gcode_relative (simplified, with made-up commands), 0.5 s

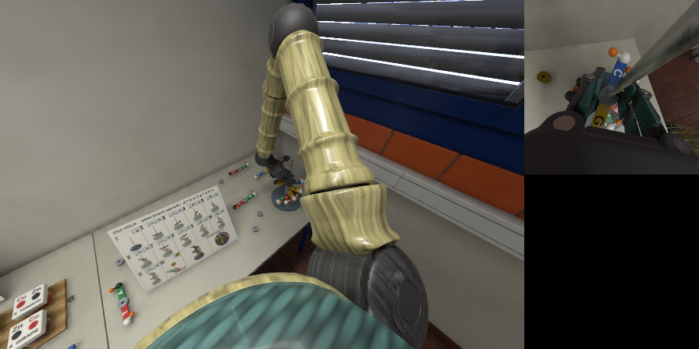R 518 -629 162, -33 -55 -77, -86 52 -1, 33. Base. Head -42 43. Camera 112 -56 840, 54 -49 -68, -67 -74 0

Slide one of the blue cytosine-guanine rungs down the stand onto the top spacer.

G91 G1 X0.0 Y0.1 Z-6.4 A0.0 B0.0 C0.0 S23.0
